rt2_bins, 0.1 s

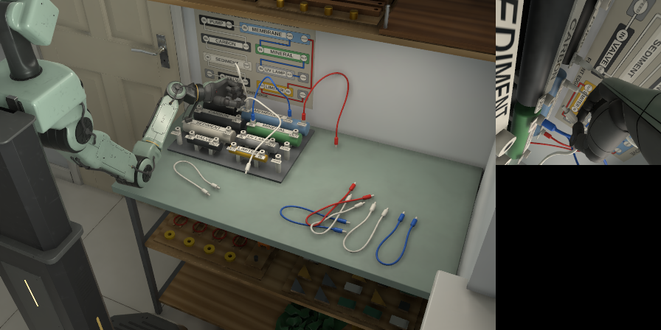R 789 -141 145, 13 -97 -20, 98 15 -9, 0, tips 22 47 130, 25 63 130, 8 54 75, -14 52 67. Base. Camera -678 -902 1249, 67 35 -65, 43 -90 -4

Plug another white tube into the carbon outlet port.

0 128 128 128 128 128 128 254 127 125 131 127 130 131 128 128 128 128 128 127 128 128 128
